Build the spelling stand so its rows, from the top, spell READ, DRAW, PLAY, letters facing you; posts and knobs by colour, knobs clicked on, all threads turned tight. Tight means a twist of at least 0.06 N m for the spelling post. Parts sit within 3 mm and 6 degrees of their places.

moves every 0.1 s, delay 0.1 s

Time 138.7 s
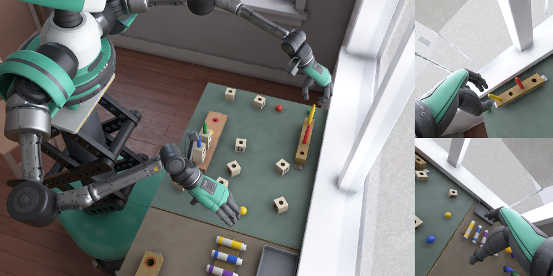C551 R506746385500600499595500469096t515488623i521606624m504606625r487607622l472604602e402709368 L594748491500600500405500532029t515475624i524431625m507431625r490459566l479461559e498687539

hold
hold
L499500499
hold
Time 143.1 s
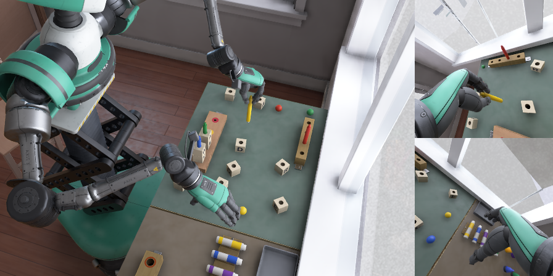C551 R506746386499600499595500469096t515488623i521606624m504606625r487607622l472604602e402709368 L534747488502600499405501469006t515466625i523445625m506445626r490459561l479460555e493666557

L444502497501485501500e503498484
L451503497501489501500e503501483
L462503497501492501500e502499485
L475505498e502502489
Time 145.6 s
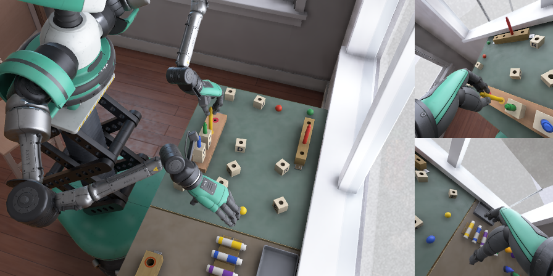C551 R506746385500600499595500469096t515488623i521606624m504606625r487607622l472604602e402709368 L507755483499600500414499449007t515466625i523445625m506445626r490459561l479460555e496669544

L500504501
L500505500
L500504500
hold
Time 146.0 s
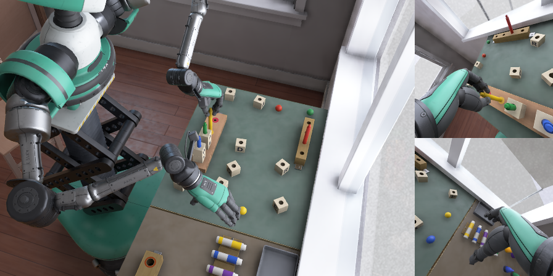C551 R506746385500600499595500469096t515488623i521606624m504606625r487607622l472604602e402709368 L507757483499600500414499449007t515466625i524445625m506445626r490459561l479460555e496671544

hold
hold
L500500501500512500500t499490497i500503500m500504498r500500499l500500499
L500501500500525500500t499487496i499504499m500506497r500499497l500499498e497492516
L500501500500539501500t499485495i499505499m500506497
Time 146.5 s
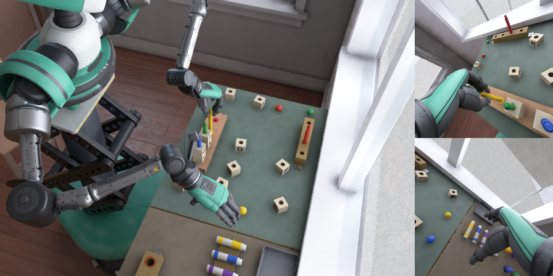C551 R506746385500600499595500469096t515488623i521606624m504606625r487607622l472604602e402709368 L507757483499600501409499458006t515466625i524445625m506446625r490459560l478460555e496669547

L500501500500549501500t499484495i499505498m499507497r500499497l500499498
L500501500500555500500l500499498e490508554
L500501500499556500500r499499498e485520561
L500501500499556500500t500485495l500500499e482526560
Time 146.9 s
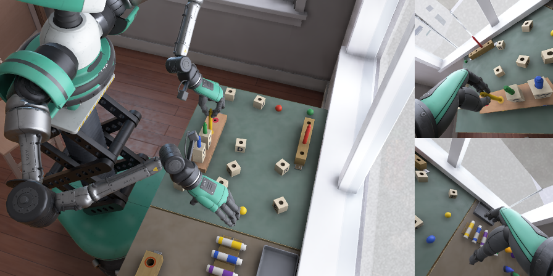C551 R506745385500600499595500469096t515488623i521606624m504606625r487607622l472604602e402709368 L506757482499600502403499523004t515465625i524446625m505446625r490458557l478458552e492671566

L500501500499555500500
L500501500499550500500
L500501500499544500500
Re500499500 L500501500499540500500e495485502
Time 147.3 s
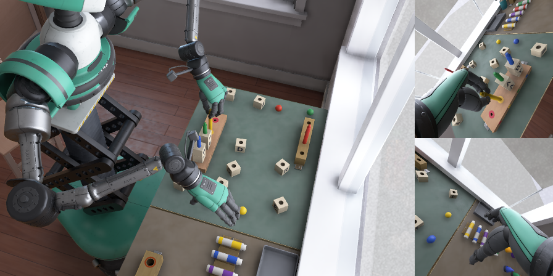C551 R506745386500600499595500469096t515488623i521606624m504606625r487607622l472604602e402709368 L506757482500600502442498582004t515465624i524446625m505446625r490457556l478458551e486674579

L500500500499535500500e498490499
L501500499499532500500e501508501
L501501499499531500500e502525506
L500501499500535500500e504536505
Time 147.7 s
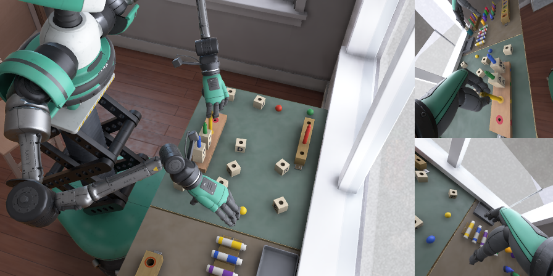C551 R506746385500600499595500469096t515488623i521606624m504606625r487607622l472604602e402709368 L506757482502600502487499599004t515465625i524446625m505446625r490457556l478458551e486675580

L500500499500540500500e507537497
L500500499500545501500
L500500499499550501500
L500500499499554501500e518512465
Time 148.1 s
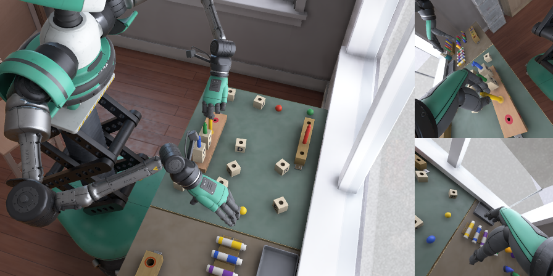C551 R506746386500600499595500469096t515488623i521606624m504606625r487607622l472604602e402709368 L506757483503600501542498591004t515465625i524446625m505446625r490457556l478458551e490687576

L500500499500556500500
L499500499500556500500t499486495i498506498m501507496e517504455
L499499499500556500500
L499498500501556500500e511500453
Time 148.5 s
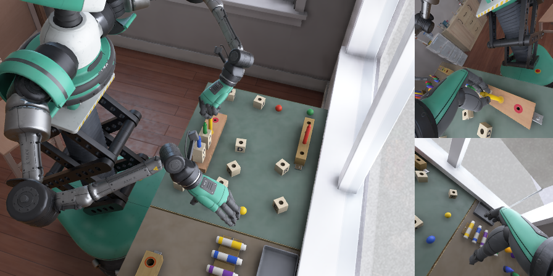C551 R506746386500600499595500469096t515488623i521606624m504606625r487607622l472604602e402709368 L506757483503600499589498545004t515465624i524446625m506446625r490457556l478458551e495689563

L499497500501556500500e508493453
L499496500501555500500
L499495501501555500500e503491462
L500495500501553499500e501492469
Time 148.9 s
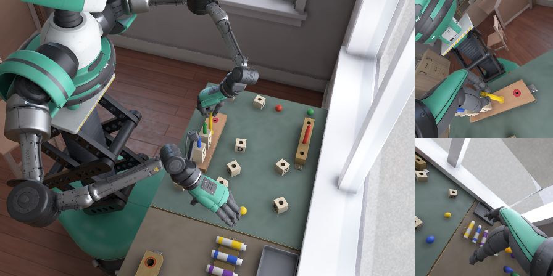C551 R506746385499600499595500469096t515488623i521606624m504606625r487607622l472604602e402709368 L506757483500600497592499462005t515465624i524446625m507446625r490457556l478458551e498688543

L500494500501544499500e500491478
L499494500501532499500e499492487
L499495501501517499500
hold
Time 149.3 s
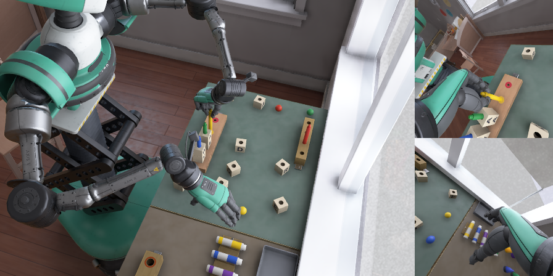C551 R507746385500600499595500469096t515488623i521606624m504606625r487607622l472604602e402709368 L506757483499600498558499419005t515465624i524445626m507445626r490457556l478458551e498685536

L500496500500501500500
hold
hold
Lt500487496m499507497
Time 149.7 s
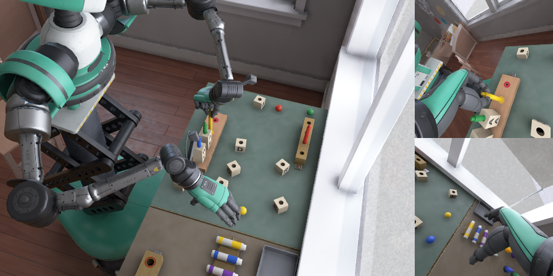C551 R506746385499600499595500469096t515488623i521606624m504606625r487607622l472604602e402709368 L506757483499600498556499417005t515465624i524445626m507445626r490457556l478458551e498685536

Lt500494498i499503499m499503498
Lt500501500i500499500m500499500
Li500499500
L499498501t500502500i500498500m501499500
Lt500502500i500498500m500498500
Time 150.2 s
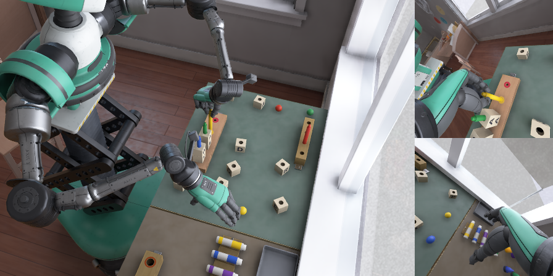C551 R506746385500600499595500469096t515488623i521606624m504606625r487607622l472604602e402709368 L506756483499600498556499417009t515467625i524443626m507443626r490457556l478458551e498685536

Lt500504500i500496500m500496500
Lt500507500i500492500m500491500r500502503l501502502
Lt501504500m499493500r500501503l500501503
Lr500502507l501502506
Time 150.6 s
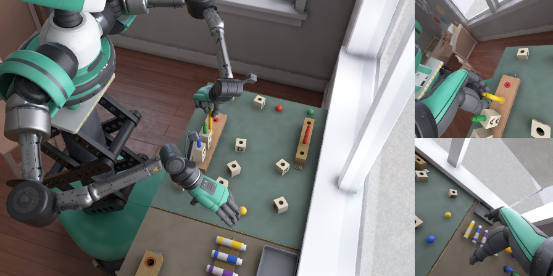C551 R506746385500600499595500469096t515488623i521606624m504606625r487607622l472604602e402709368 L506756483499600498556499417020t514472625i524437626m507437626r490458558l478460552e498685537

Lt500499500
Lt500499500r500500504l500500503
Lr500500502l500500502
L500500500500491500500r500500502
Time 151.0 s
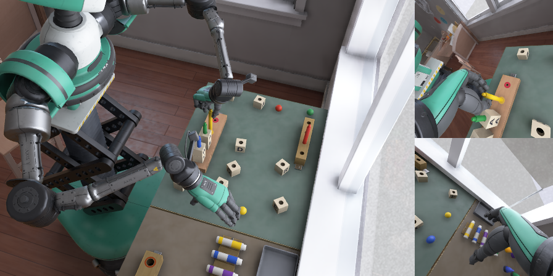C551 R506746385500600499595500469096t515488623i521606624m504606625r487607622l472604602e402709368 L506756483499600498556499417023t515472625i524435626m506435626r490459564l478461558e498685537

L500501500501480500500
L500502500501465500500l501500501e501506511
L499503500501454500500
L500502500501447500500e499505529
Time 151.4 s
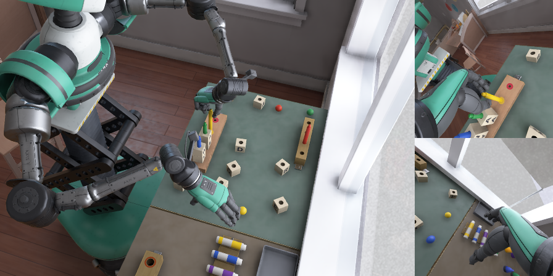C551 R506746385500600499595500469096t515488623i521606624m504606625r487607622l472604602e402709368 L506757483500600499581499441023t515472625i524435626m506435626r490459565l478461559e498687541

L500501500501445500500
L500501500500445500500e495501540
L499501500500445500500
L500499500499445500500e489497548
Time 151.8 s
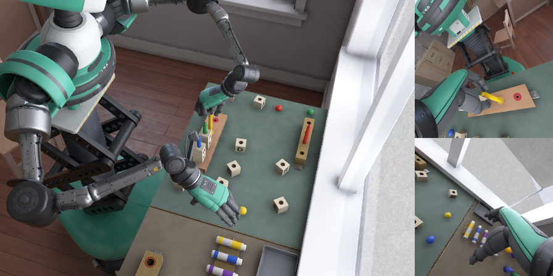C551 R506746385500600499595500469096t515488623i521606624m504606625r487607622l472604602e402709368 L506757483500600501600500503023t515472625i524435626m506435626r490459566l479461559e498688551

L500499500499445500500
L500499500499445500500
L500499500499445500500e481490542
L500499500499448499500
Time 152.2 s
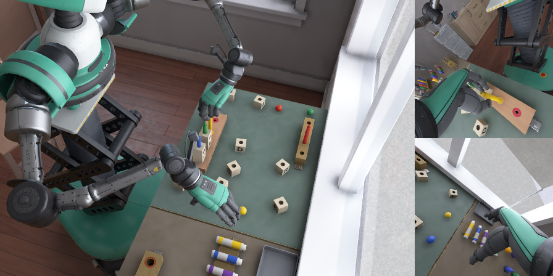C551 R506746385500600499595500469096t515488623i521606624m504606625r487607622l472604602e402709368 L506758483500600501562499578023t515472625i524435626m506435626r490459566l479461559e491686574

L500499500500452499500
L499499499500456499500
L499499500499460500500
L499499500499463500500e493494508
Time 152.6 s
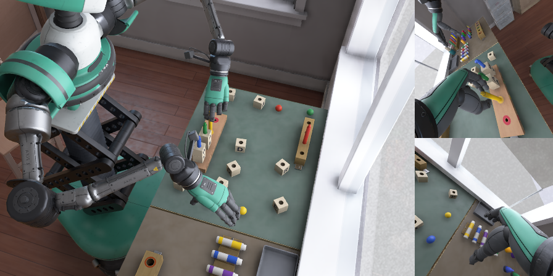C551 R506746385500600499595500469096t515488623i521606624m504606625r487607622l472604602e402709368 L507757483501600501502499600023t515472625i524435626m506435626r490459566l479461559e486680582

L499499500500463500500e495510508
L499500499500461500500e497525507
L501500499500457500500e501527502
L502500500500453499500
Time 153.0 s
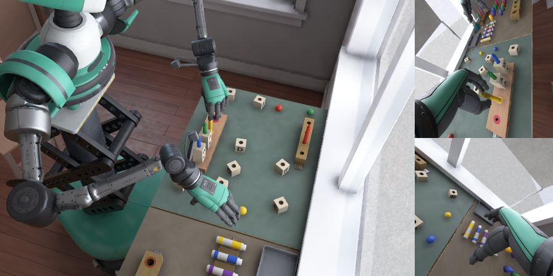C551 R506745385500600499595500469096t515488623i521606624m504606625r487607622l472604602e402709368 L506757483500600501451499587023t515472625i524435626m506435626r490459566l479461559e484687584

L502499500500448499500
L501499500500445499500
L501499500500444499500t500499500i500502500m500502500e524507456
L501499500501445499500t500494500i500507500m500507500
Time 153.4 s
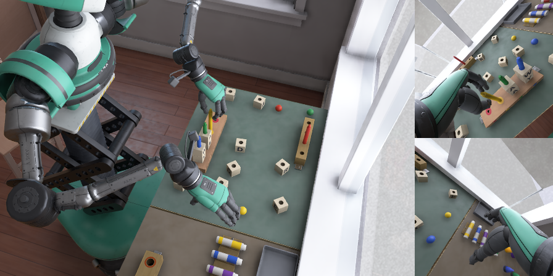C551 R506746385500600499595500469096t515488623i521606624m504606625r487607622l472604602e402709368 L507757483500600499406500534023t515472625i524435626m506435626r490459566l479461559e491692573

L500499500501445500500
L499500500501450500500t500494499i500507499m500507499e514510453
L499500501501459500500t500499499i500507499m500507499e509501461
L500500501502474500500i500506500m500506500e506494474
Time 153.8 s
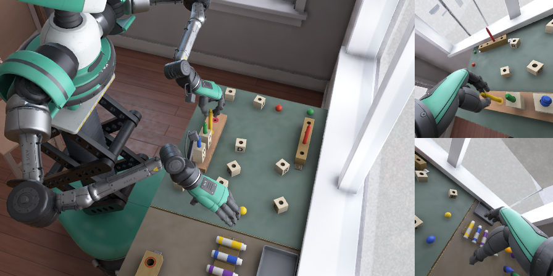C551 R506746385500600499595500469096t515488623i521606624m504606625r487607622l472604602e402709368 L507757483501600498407500463010t515467624i524443625m506443626r490459566l479461559e497695555

Li500505500m500501500
L500500500501497501500t501497500i499501500m500502499
Lt501491498i498502498m500504497r500500499l500500499
L499500500500507500500t502487497i498504498m499506497r500500497l501500497
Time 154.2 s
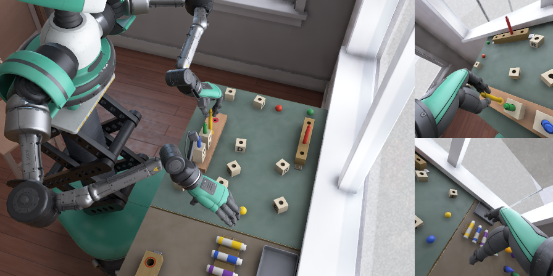C551 R506746385500600499595500469096t515488623i521606624m504606625r487607622l472604602e402709368 L507757483500600500414500449007t515468624i524446626m506445626r490459566l479461559e497694552

L500500500500519500500
L500499500500533500500i499506498m499506498r500500497l501499497e495488527
L500500500500545500500t501489497r500500497l501500498
L500500500500553500500t500488496i499507497m500506497l500500498
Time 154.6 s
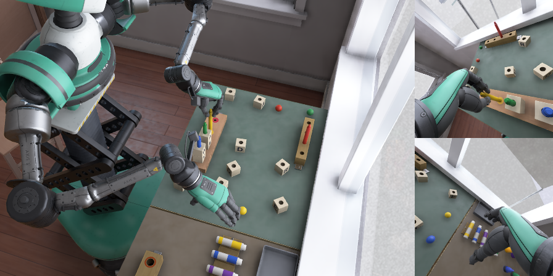C551 R506746385500600499595500469096t515488623i521606624m504606625r487607622l472604602e402709368 L507757483500600500402500478005t516466624i524446625m506446625r490459562l479460556e496690561

L500500500500555500500t500486495r500500497l500500498
L500500500499555500500t500484494i498507497m500507496l500500498
L500500500499555500500i498507497r500499497l500499498
L500500500499553500500m500508496l500499498e480492531
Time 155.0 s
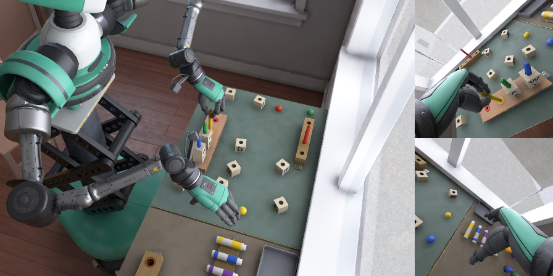C551 R506746385500600499595500469096t515488623i521606624m504606625r487607622l472604602e402709368 L507757483500600500414500551004t516465624i524447625m506446625r490459559l479460553e487689580

L500500500499548500500r500499498
L500500500499543501500
L500500500499540501500t499485495r500499499l500499499
L500500500500539500500
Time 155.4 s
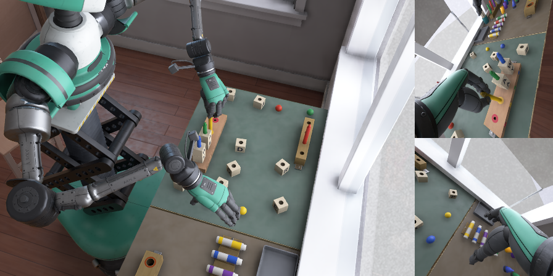C551 R506746385500600499595500469096t515488623i521606624m504606625r487607622l472604602e402709368 L506757483500600500463500593004t516465624i524447625m506446625r490458557l478459552e484685585

L500500500500539500500
L500500500500541500500e509503488
L500499500499543500500
L499499500500547500500
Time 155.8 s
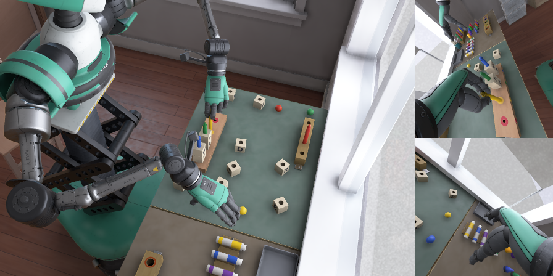C551 R506746385500600499595500469096t515488623i521606624m504606625r487607622l472604602e402709368 L506757483501600500517500598004t515465624i524447625m506446625r490458556l478458551e487687580

L499500500500552501500e519510466
L499500500500555501500
L499499500500556500500
L499499500500556500500e516503452
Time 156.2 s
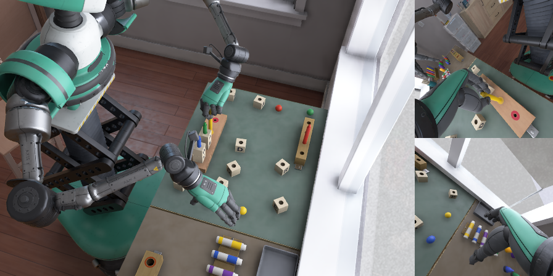C551 R506746386500600499595500469096t515488623i521606624m504606625r487607622l472604602e402709368 L506757483500600500571500570004t515465624i524447625m506446625r490458556l478458551e493690570

L499500500501556500500
L500499500501556500500
L500499500501556499500e506497456
L500499501501556499500
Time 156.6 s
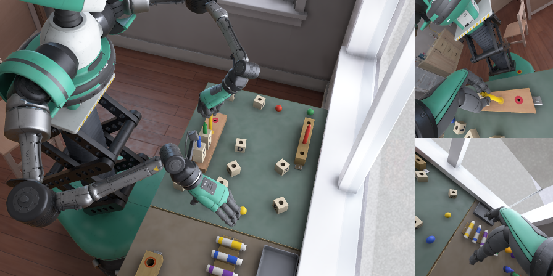C551 R506746385500600499595500469096t515488623i521606624m504606625r487607622l472604602e402709368 L506758483500600499600500491004t515465624i524447625m506446625r490458556l478458551e498691548

L500499501501555499500t498485495i498507498m499508496r500499499e502492466
L500499500501549499500t499493498i499503499m500504498
L500499500501540499500t501500500i500499500m501500500r500501500
L500499500501527499500t500501500m500499500r500501501
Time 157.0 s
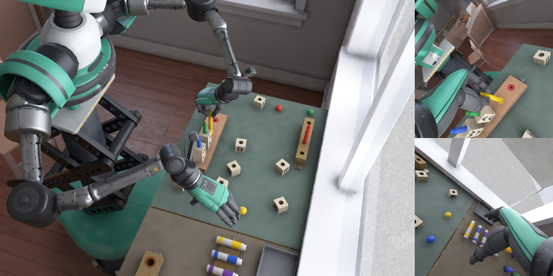C551 R506746385499600499595500469096t515488623i521606624m504606625r487607622l472604602e402709368 L506757483500600499570500428005t515466624i524446625m506446625r490457556l478458551e498689537

Lt500502500i500499500m500498500
Lt499502500i500498500m500498500
L500500501t500503500i500497500m500497500
Lt500506500i501490499m500489499r500501504l500501501
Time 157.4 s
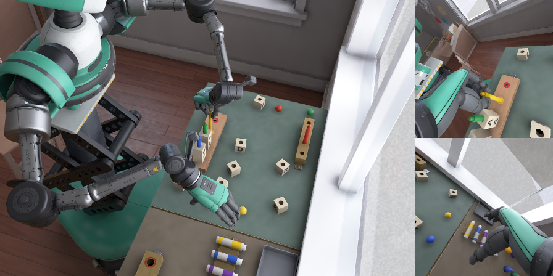C551 R506746385500600499595500469096t515488623i521606624m504606625r487607622l472604602e402709368 L506757483500600500557500418010t516468624i524444625m507443626r490458557l478458551e498688536

Lt500504500i499491500m500491500l501502505
Lt499502500m500494500l500501504
Lr500501505l500501503
Ll500500502
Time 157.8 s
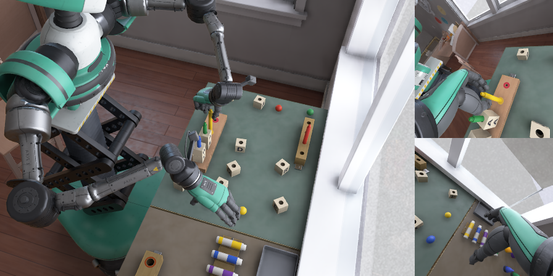C551 R506746385500600499595500469096t515488623i521606624m504606625r487607622l472604602e402709368 L506757483500600500557500418023t515473624i524435625m506434625r490459561l478460555e498688536

Lr500500504
L500499500500493500500r500500502l501500502
L499499500500482500500e500500505
L499500500500467500500l500500502
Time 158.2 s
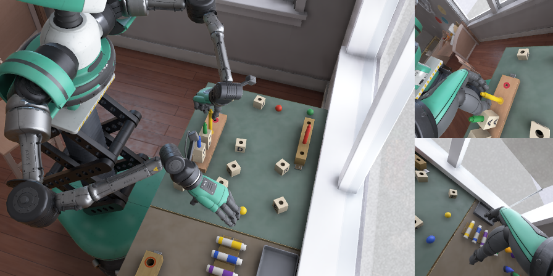C551 R506746385500600499595500469096t515488623i521606624m504606625r487607622l472604602e402709368 L506757483500600500562500421024t515472624i523435625m506434625r490460565l479460557e498689537

L500500500500455500500e500504520
L500500500499447500500
L500500500499445500500e498504536
L500500500499445500500l501501501
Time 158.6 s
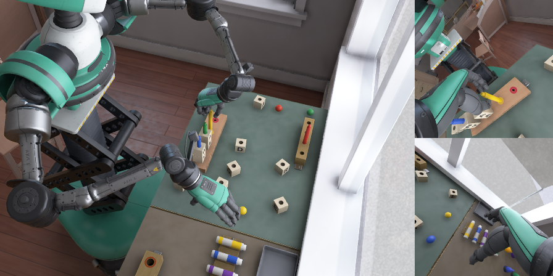C551 R506746385499600499595500469096t515488623i521606624m504606625r487607622l472604602e402709368 L506757483501600500593500464024t515472624i523435625m506434625r490460566l478460559e498690544

L500499500500445500500e492500544
L500499500500445500500
L500499500499445500500e485496549
L499500500499445500500
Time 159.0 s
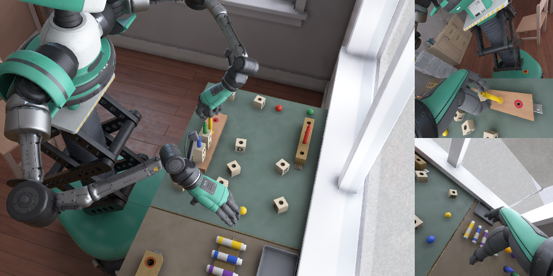C551 R506745385500600499595500469096t515488623i521606624m504606625r487607622l472604602e402709368 L506757483501600501592499539024t515472624i523434625m506434625r490460566l479461560e496691560

L500500500499445500500
L500499500499447500500e481489536
L500500500499450499500
L499499500500454499500
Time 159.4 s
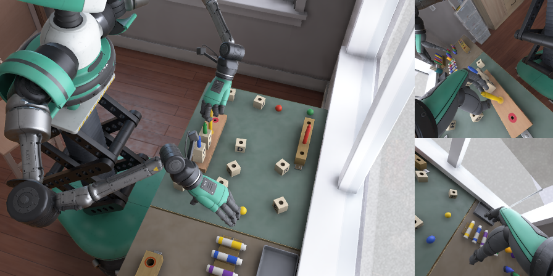C551 R506746386500600499595500469096t515488623i521606624m504606625r487607622l472604602e402709368 L507758483500600501540499592024t515472624i523434625m506434625r490460566l479461560e489688577

L499500500500458499500
L499499499499461500500e492498511
L499499499499461500500e494512509
L499500500500458500500e497525504
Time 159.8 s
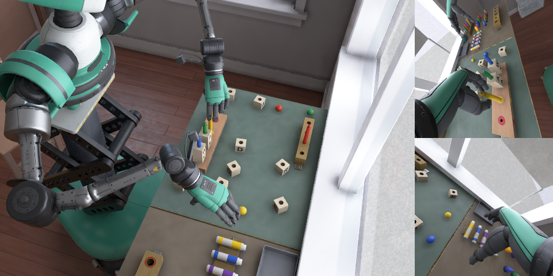C551 R506746385500600499595500469096t515488623i521606624m504606625r487607622l472604602e402709368 L506757483500600500475500597024t515472624i523434625m506434625r490460566l479461560e484686585

L501500500500454500500e501529498
L502499500500450499500
L502499500500447499500
L501499499500445499500
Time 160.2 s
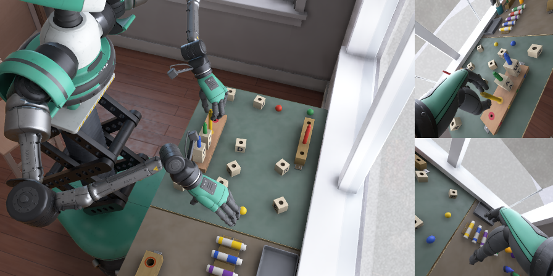C551 R506745386500600499595500469096t515488623i521606624m504606625r487607622l472604602e402709368 L507757483500600500422500562024t515472624i523434625m506434625r490460566l479461560e486695581

L500499500500444500500t500498500i500502500m500503500e524510453
L500500500501444500500t500495500i500505500m500505500
L500500501502445500500m500505500
L499500500502453500500t500496500i500505500m500505500e513508454
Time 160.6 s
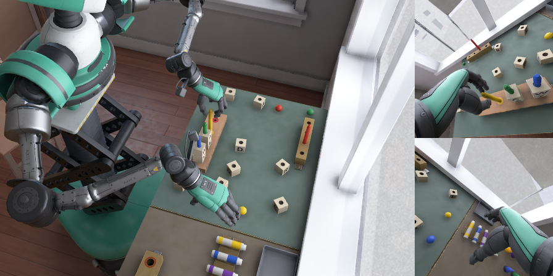C551 R506746385500600499595500469096t515488623i521606624m504606625r487607622l472604602e402709368 L507757483500600498400500490017t515469624i524438625m506438625r490460566l479461560e494700562

L499500501502464500500t500496500i500505500m500505500e509495464
L500499501502479500500t500501500i500505500m500505500
L500500501501491500500i500505500m500506500e503494490
Li500505500m500506500
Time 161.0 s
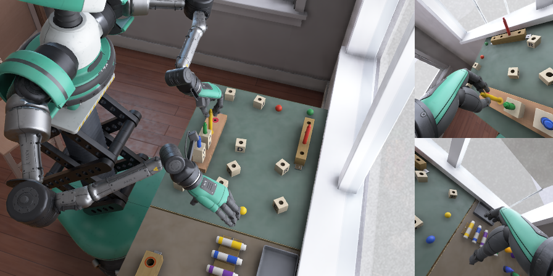C551 R506745385500600499595500469096t515488623i521606624m504606625r487607622l472604602e402709368 L507757483501600500413500450010t515468625i524443626m506443626r490460566l479461560e497699553

L500500500500501500500i500506500m500501500
L499499500500511501500t501493499i500502499m500502498l500500499e499491507
L499500500500523501500t501489497i499503498m499504497r500500498l500500498
L500500500500537500500t501487496i498504497m499506497r500500497l501500497
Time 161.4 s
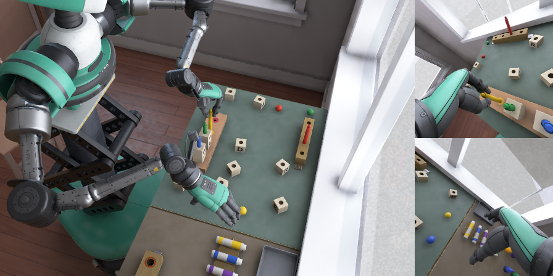C551 R506746385500600499595500469096t515488623i521606624m504606625r487607622l472604602e402709368 L507757483500600500410500457007t515468624i524447626m507446625r490460566l479461559e497696556

L500500500500548500500
L500499500500554500500t500488496i498506497m500506497r500500497l501500497
L500499500500555500500t500486496i499507497m500506497r500500497
L500499500499555500500t500485495i499508497m500507496l500500498e476491546
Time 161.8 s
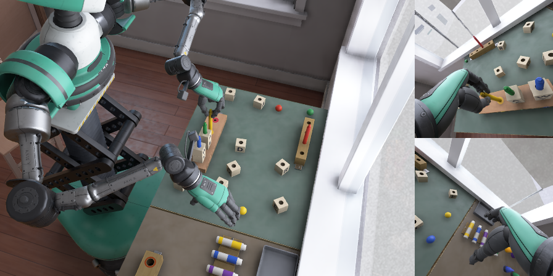C551 R506746385500600499595500469096t515488623i521606624m504606625r487607622l472604602e402709368 L507757483500600501402500521005t515466624i523446625m506446625r491460562l480461556e491692574

L499499500499555500500r499500497l500500498
L499499500499553500500i498507497l500500498
L499500500499549501500m499508496r500499497l500499498e490486514
L500499500499545501500e498477502
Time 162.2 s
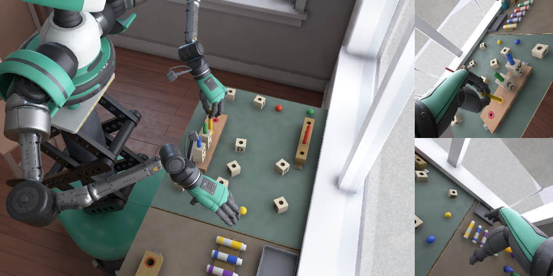C551 R506746385500600499595500469096t515488623i521606624m504606625r487607622l472604602e402709368 L506758483500600501443499582005t515465624i524447625m506446625r490461559l479461553e484688585

L500499500499541500500
L501499500499538500500r499499499l500499499
L501499500500540500500
L500499500500543500500
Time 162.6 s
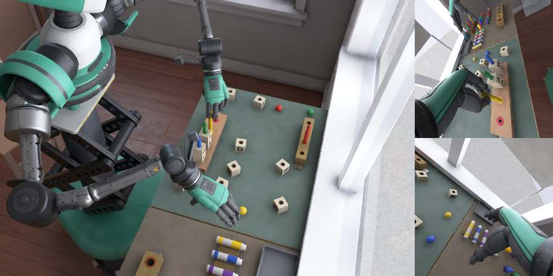C551 R506746385500600499595500469096t515488623i521606624m504606625r487607622l472604602e402709368 L506758483500600501496500600004t515465624i524447625m506446625r490459557l479460552e486685582

L500499500499547501500t499486495r500498499l500499499e514511478
L500499500500551501500
L500499500500554501500
L500499500500555500500e519508457
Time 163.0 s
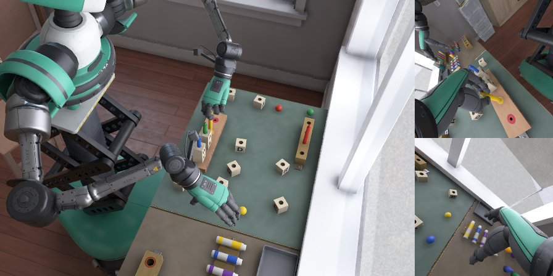C551 R506745385500600499595500469096t515488623i521606624m504606625r487607622l472604602e402709368 L506758483501600500558499581004t515465624i524446625m506446625r490458556l478458551e492690572

L500499500500556500500
L500499500501556500500e515501450
L500499500501556500500
L500499500501556500500e508498454
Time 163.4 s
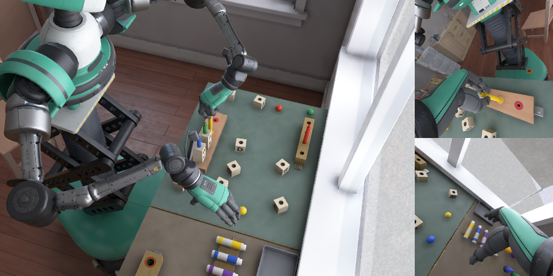C551 R506746386500600499595500469096t515488623i521606624m504606625r487607622l472604602e402709368 L506758483501600499598500518004t515465624i524446625m506446625r490457556l478458551e497691554

L499499500501556500500
L500499500501556500500e502494463
L500498500501553500500t499491497i499505498m500505498
L500498500501544499500t500498500i500501500m500501500
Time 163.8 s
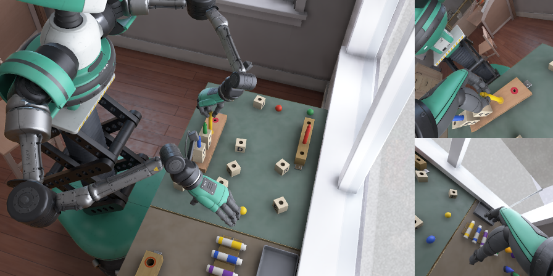C551 R506746385500600499595500469096t515488623i521606624m504606625r487607622l472604602e402709368 L506758483500600499588500453004t515465624i524446625m506446625r490457556l478458551e498690542

L499499500501532499500t500501500i500499500m500499500
L500499500501517499500t500501500i500498500m500499500e500495492
Lt499502499m500498499
Lt499502500i500498500m500497500
